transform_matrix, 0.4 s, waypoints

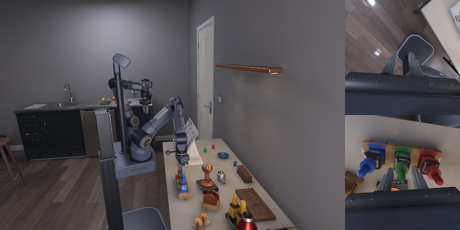R 266 -399 115, 0 0 -100, 6 100 0, 39. L 241 410 328, 1 0 -100, 50 -87 0, 25. Base. Camera -182 -1501 808, 33 91 -26, 94 -35 -4
right matrix: -0.998 0.055 0.004 0.266 0.055 0.998 -0.003 -0.399 -0.004 -0.003 -1.000 0.115; gripper: 0.039
left matrix: 0.868 0.497 0.005 0.241 0.497 -0.868 -0.002 0.410 0.004 0.005 -1.000 0.328; gripper: 0.025
base: 0.000 0.000 0.000

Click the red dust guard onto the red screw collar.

right matrix: -0.998 0.056 0.004 0.253 0.056 0.998 -0.004 -0.387 -0.004 -0.003 -1.000 0.182
left matrix: 0.868 0.497 0.006 0.241 0.497 -0.868 -0.003 0.410 0.003 0.006 -1.000 0.328
